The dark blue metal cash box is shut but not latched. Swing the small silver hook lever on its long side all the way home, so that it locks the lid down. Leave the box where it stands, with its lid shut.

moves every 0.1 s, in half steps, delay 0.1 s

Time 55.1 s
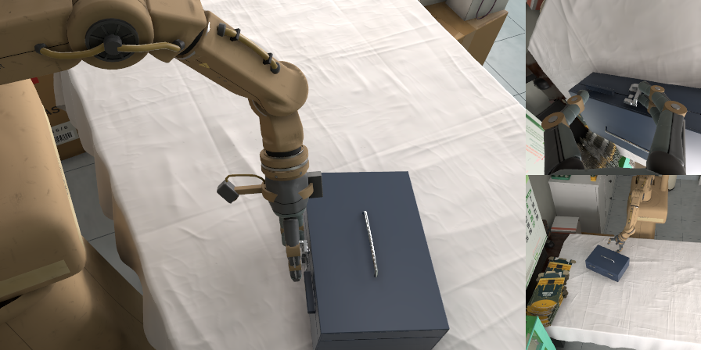C554 R517661340514588454503546589065t500460622i510539623m490540623e468578355

R487480518t500486500i500514500m500514500
R480466528t500483500i500517500m500515500
R473450539t500486501i500515500m500516500
R470442544t500492500i500510499
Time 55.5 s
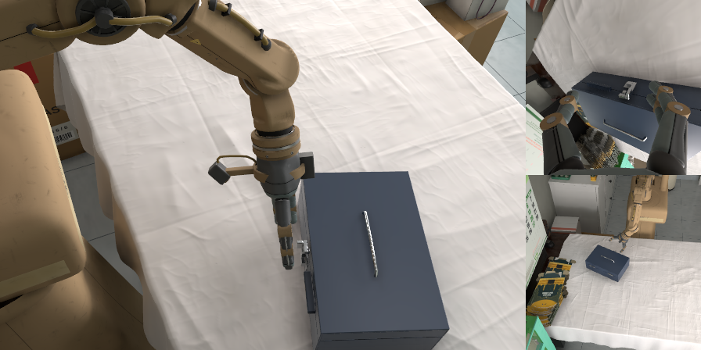C554 R513655345514588454503546589097t500444623i510555624m490554624e467573357

R473448539t500495499
R480460530
R492478515i500501500
R497494504
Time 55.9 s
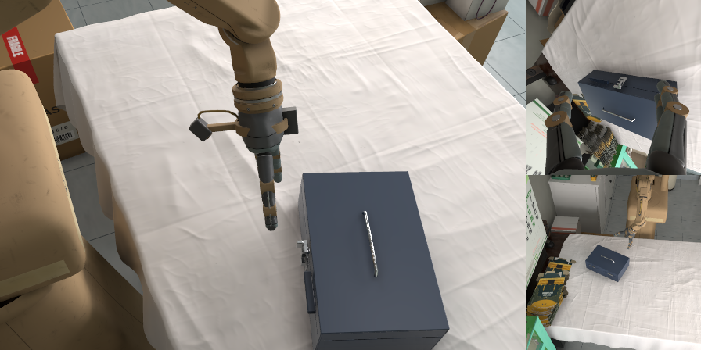C554 R508645353514588454503546589106t500437622i510562623m490563623e461563362

hold
hold
hold
hold
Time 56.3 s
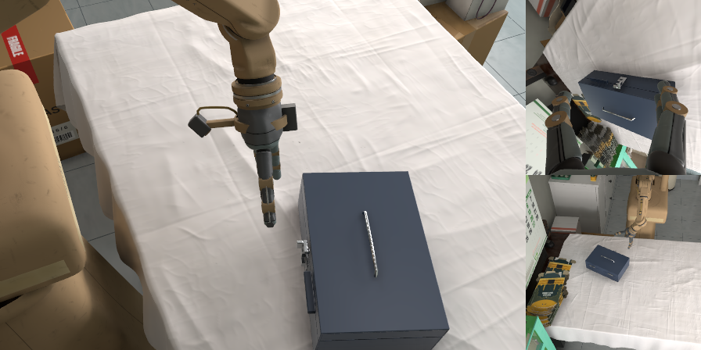C554 R508645353514588454503546589106t500436622i510563623m490563623e461563362

hold
hold
hold
hold
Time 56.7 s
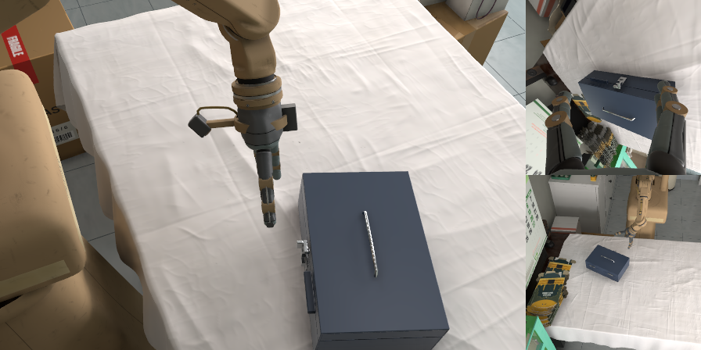C554 R508645353514588454503546589106t500436622i510563623m490563623e461563362

done
